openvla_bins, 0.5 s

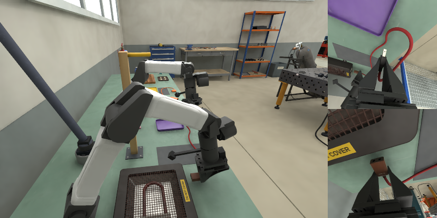R 140 254 578, 24 87 43, -3 -43 90, 27. L 139 29 860, 11 99 9, 93 -14 33, 13. Camera 513, -1 -90 -44

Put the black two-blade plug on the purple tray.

119 135 124 127 127 126 59 128 128 128 128 128 128 29
